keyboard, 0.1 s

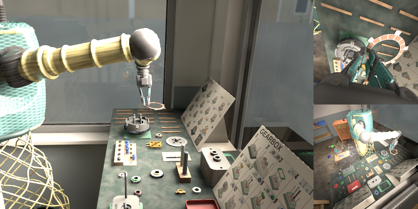R -45 489 1415, 11 95 -28, 99 -9 9, 11. Base. Camera 640, 1 33 94, 100 -3 0

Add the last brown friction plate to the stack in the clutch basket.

> a14 s17 j1 x4
